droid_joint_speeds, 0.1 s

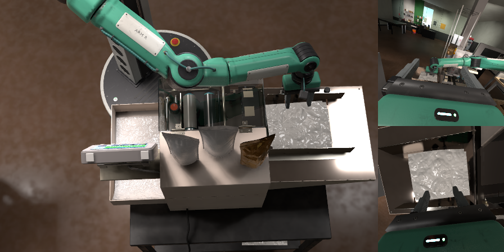R joints 67 -5 -88 51 -129 83 102, 693 63 1010, 23 -22 -95, -66 -76 2, 60. L joints -27 51 45 139 -67 44 -27, 423 330 1392, 69 -72 -7, -72 -69 11, 110. Torso joints 878. Camera 955 -613 2668, -27 21 -94, 73 69 -5

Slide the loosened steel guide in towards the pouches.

[0.00, 0.07, 0.02, 0.18, 0.05, 0.01, -0.10, 0.55, 0.00, 0.00, 0.00, 0.01, 0.00, 0.00, 0.01, 0.00, 0.000]
